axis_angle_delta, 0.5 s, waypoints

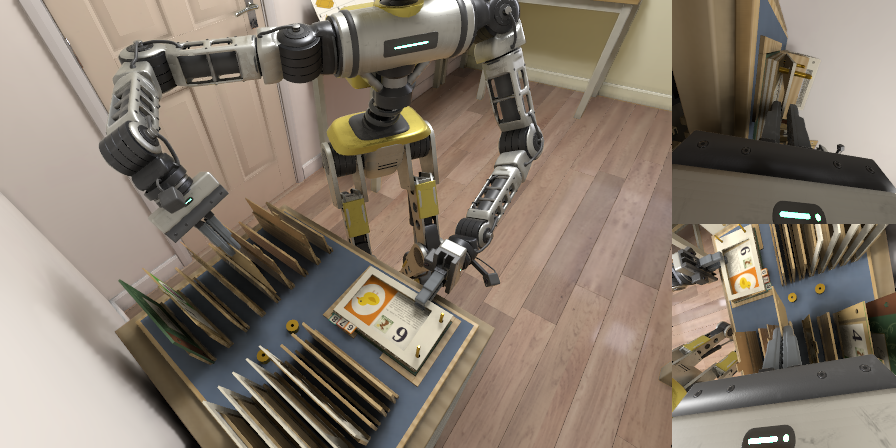R 370 -436 204, 29 41 -86, 53 -82 -21, 2. L 484 -120 45, 54 -84 -7, 3 -6 100, 10. Base. Camera 804 -340 642, -69 14 -71, 28 96 -7

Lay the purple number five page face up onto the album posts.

right position: 4.3 2.2 7.9; rotation: 0.87 0.47 -0.12 4.4; gripper: 0.0
left position: -0.7 0.4 0.0
base: 0.0 0.0 0.0
